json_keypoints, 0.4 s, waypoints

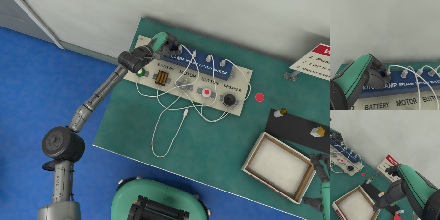R 435 -313 296, 34 6 -94, 92 16 34, 96, tips 15 -12 123, 21 106 124, 4 106 125, -13 107 122, -28 104 102. L 766 139 60, 19 -67 -72, -98 -18 -10, 0, tips 19 -38 123, 16 -57 126, 6 -45 63, -10 -43 56, -22 -42 51. Base. Camera 366 48 994, 17 7 -98, 31 -95 -1
{"right": {"points": [394.2, -319.7, 408.2, 381.3, -322.0, 275.5, 488.5, -303.1, 315.5], "thumb": [14.9, -12.1, 123.1], "index": [21.1, 105.7, 124.2], "middle": [4.0, 106.3, 125.3], "ring": [-12.5, 106.7, 121.6], "little": [-28.1, 104.4, 102.2]}, "left": {"points": [742.8, 219.0, 146.5, 756.1, 137.0, 59.3, 775.7, 140.6, 61.2], "thumb": [19.3, -37.6, 123.2], "index": [16.4, -57.5, 125.6], "middle": [6.4, -45.0, 62.5], "ring": [-9.7, -42.9, 55.8], "little": [-21.9, -42.1, 50.6]}, "base": [0.0, 0.0, 0.000]}

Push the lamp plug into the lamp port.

{"right": {"points": [396.8, -319.7, 407.6, 383.6, -322.1, 275.0, 491.0, -303.2, 314.8], "index": [21.1, 105.6, 124.3], "ring": [-12.6, 106.7, 121.6]}, "left": {"points": [744.0, 218.1, 151.3, 755.9, 137.4, 62.7, 775.6, 140.8, 64.6], "thumb": [19.8, -66.5, 109.2], "index": [22.3, -25.2, 108.5], "middle": [6.3, -45.0, 62.5], "ring": [-9.8, -43.1, 55.7], "little": [-21.3, -41.4, 51.2]}, "base": [0.0, -0.1, 0.000]}
